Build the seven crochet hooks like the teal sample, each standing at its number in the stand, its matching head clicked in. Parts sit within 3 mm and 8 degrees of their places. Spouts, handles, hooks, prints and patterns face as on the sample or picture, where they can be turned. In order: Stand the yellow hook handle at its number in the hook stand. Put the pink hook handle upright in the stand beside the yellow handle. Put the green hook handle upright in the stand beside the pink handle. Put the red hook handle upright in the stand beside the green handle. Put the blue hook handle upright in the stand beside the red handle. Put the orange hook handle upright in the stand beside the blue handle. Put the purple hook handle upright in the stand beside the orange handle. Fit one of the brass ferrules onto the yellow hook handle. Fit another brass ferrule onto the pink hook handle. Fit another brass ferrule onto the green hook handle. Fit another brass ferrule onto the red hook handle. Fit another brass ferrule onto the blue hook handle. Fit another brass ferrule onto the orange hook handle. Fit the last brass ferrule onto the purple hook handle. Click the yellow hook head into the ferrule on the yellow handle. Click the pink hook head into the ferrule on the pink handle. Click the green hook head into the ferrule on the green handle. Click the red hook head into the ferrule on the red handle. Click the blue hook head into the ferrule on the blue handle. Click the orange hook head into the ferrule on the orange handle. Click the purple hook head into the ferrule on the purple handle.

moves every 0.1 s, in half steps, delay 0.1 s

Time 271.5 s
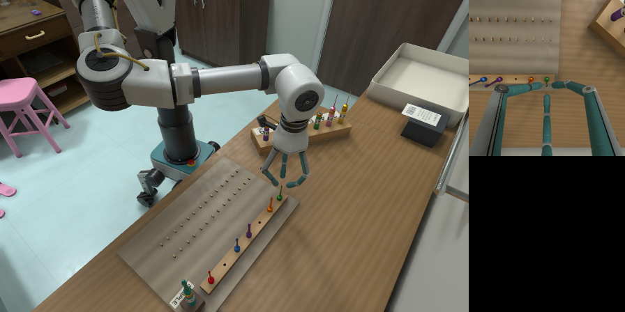C548 R529651368500600500593500537023t500482699i516509699m484510699e437572372

hold
hold
hold
R501496504
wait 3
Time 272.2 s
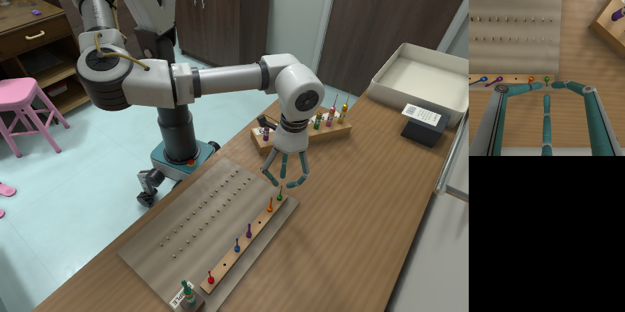C548 R529651368500600500593500537023t500482699i516509699m484510699e437572372

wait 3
R499512503
R499528503
R499552503
R501568502
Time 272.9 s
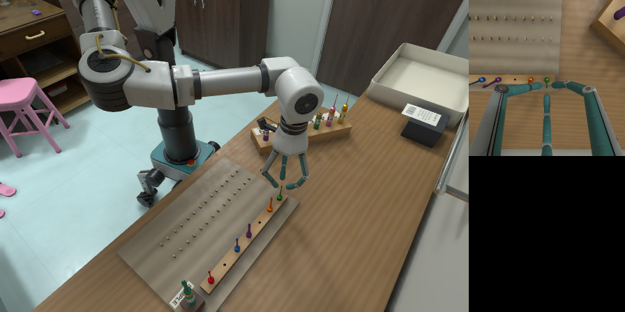C548 R529653369500600500593500537023t500482699i516509699m484510699e437573373

R498576501500500500500
R499572503
R497556503
R499536503
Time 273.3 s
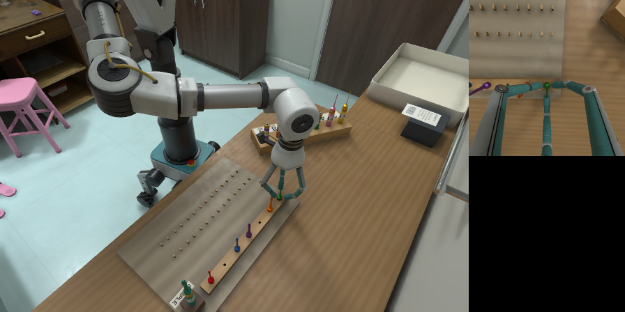C548 R529666368500600500593500537023t500482699i516509699m484510699e438578375

hold
hold
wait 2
Rt500504500i496498500m504497500
R499498503
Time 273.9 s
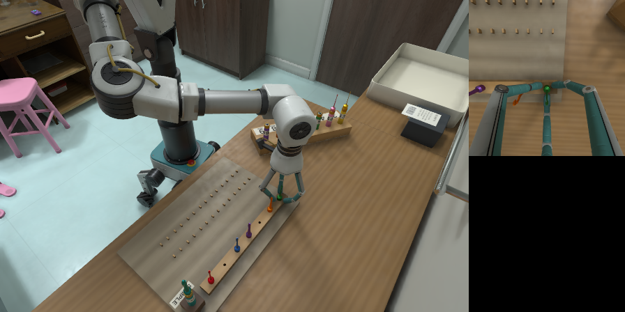C548 R529670368500600500593500537023t500482699i516509699m484510699e439580375

Ri496498500m504498500
Rt500504500i496498500m504498500
Ri496498500m504498500
Rt500500501i496497500m504497500
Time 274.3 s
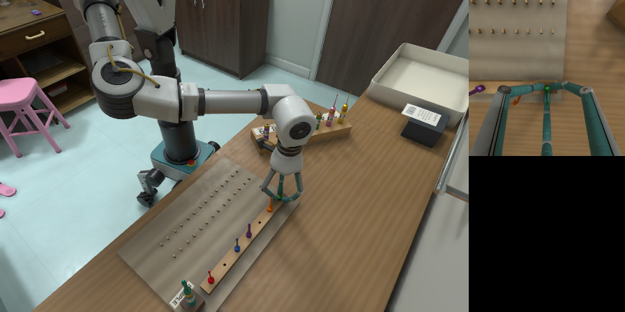C548 R529670368500600500593500537013t500487699i512507700m489507700e439580375

Rt500503499i494496498m506496498
Rt500509496i488493494m512493494
Rt500514494i483491492m517491492
hold
Rt500512496
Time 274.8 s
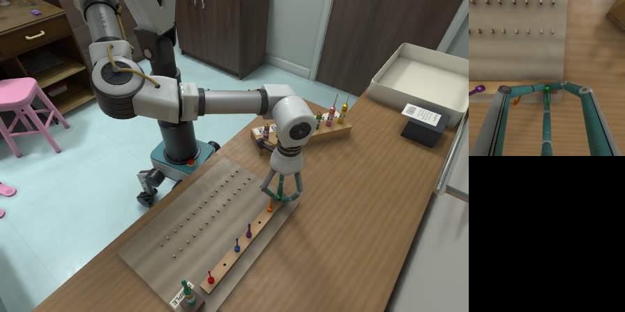C548 R529670368500600500593500537010t500489698i510506699m491506699e439580376

Ri484490493m516490493
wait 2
R499486503
R500474504
R505456513500504500500
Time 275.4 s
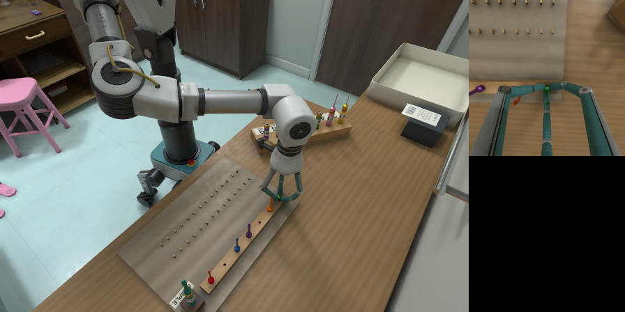C548 R529670368500600500593500537010t500489698i510506699m490506699e439580375

R512444527500508500500
R528440552500516500500
R544442578500520500500
R555448597500524500500
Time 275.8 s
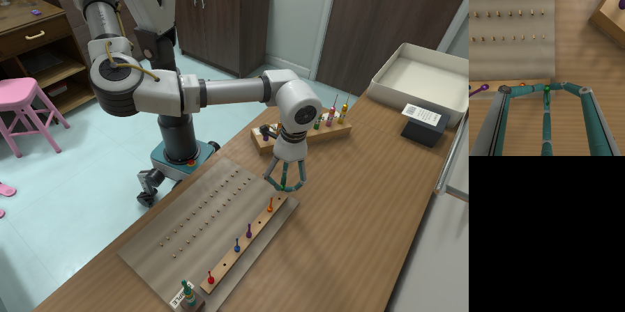C548 R532661373500600500595500531010t500488698i510506699m491506699e439578375

R561454608500524500500e560496525
R560460610500526500500
R559460613501526502500
R560462612500526500500
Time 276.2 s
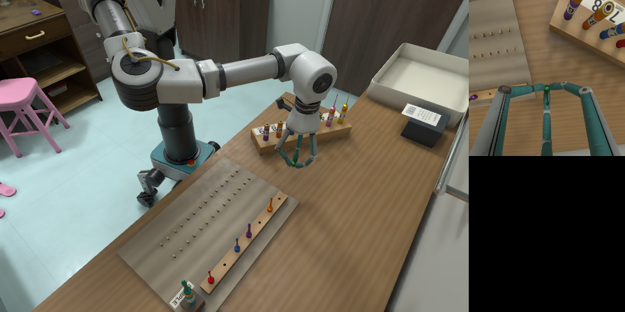C548 R542654390500600500598500518010t500488698i510506699m491506699e449577379

R560462612500526500500
R560462610500526500500
R560462610500524500500e574494550
R560462610500524500500e575490553
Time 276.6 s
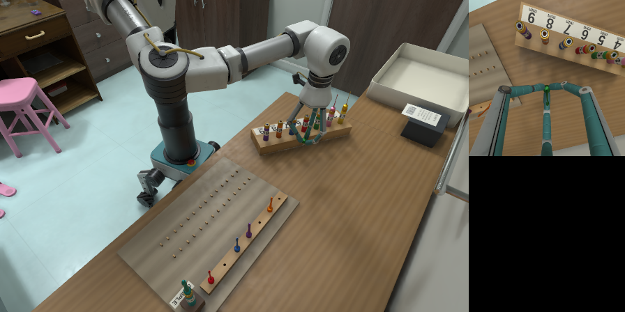C548 R550649406500600500600500505010t500489698i510506699m491506699e461578386

R560462610500524500500
R559464608500526500500
R558464605499524498500
R549468593499522498500
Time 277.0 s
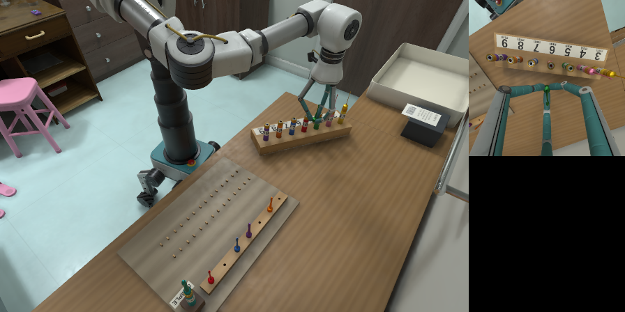C548 R561642426500600500599501488010t500489698i510506699m491506699e473576396

R540474575499518498500
R528480554500512500500
R518486536500508500500
R509492520
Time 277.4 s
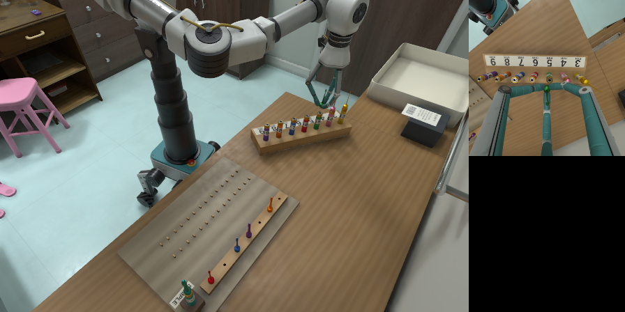C548 R568639438500600500598500479010t500489698i510506699m491506699e482575405

hold
R500496504
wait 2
R499498503
hold
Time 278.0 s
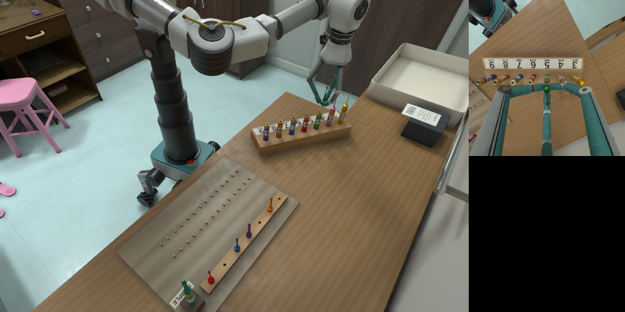C548 R569638440500600500597500478010t500489698i510506699m491506699e483574407

R499500503
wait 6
R499504503t500517494i477485489m523486489
R499512503499500498500t500519492i475484487m525485487
R499520503497500497500m525484487
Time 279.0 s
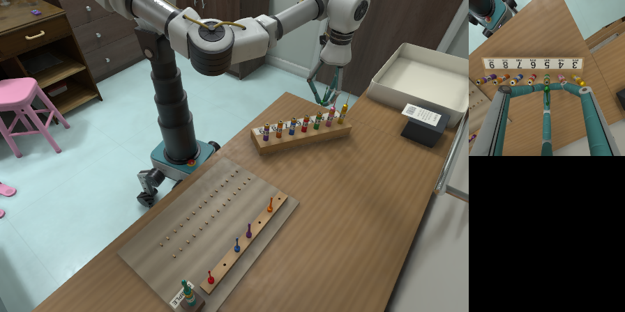C548 R569638440500600500597500478009t500489698i510506699m491506699e483575407

R499522503i474484487
R497518503497500497500t500519493
R497516503
R497514503
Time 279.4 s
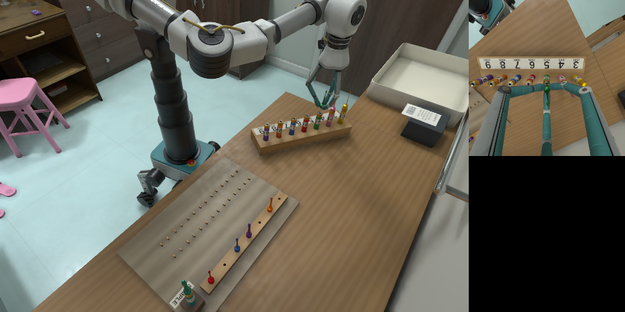C548 R569642440501600499597499478009t500489698i510505699m491505699e483577407

R499512503
R499510503e500498500
R499508503
R499508503
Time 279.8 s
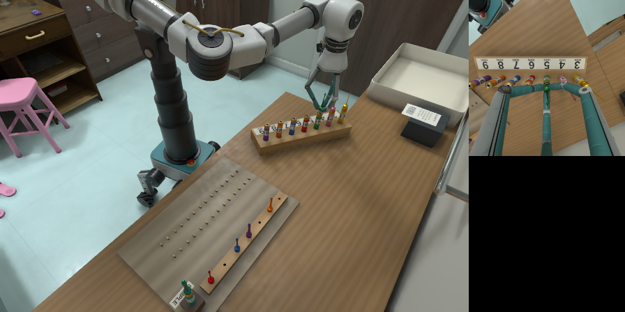C548 R569644440502600498597498478009t500489698i510505699m491505699e482578407

R499510503
R499512503
R499512503
R499514503m526486487
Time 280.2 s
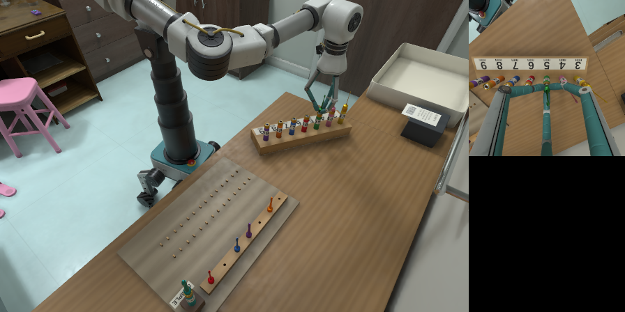C548 R569646440502600498597498478009t500489698i510505699m491505699e482578407

R499516503
R499516503
R499516503
hold
